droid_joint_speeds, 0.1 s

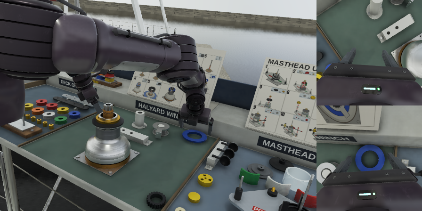R joints 82 23 -115 41 -36 6 -70, 758 -263 43, 49 6 -87, 14 -99 1, 110. L joints 100 33 -124 96 -38 -6 -65, 571 95 83, 34 -25 -91, -60 -80 -1, 80. Torso joints 805. Base. Camera -148 -561 501, 82 44 -37, 50 -86 8

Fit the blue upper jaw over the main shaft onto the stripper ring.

[-0.06, 0.01, 0.00, 0.01, 0.06, -0.03, 0.00, 0.00, 0.00, 0.00, 0.00, 0.00, 0.00, 0.00, 0.00, 0.27, 0.000, 0.000, 0.000, 0.00]
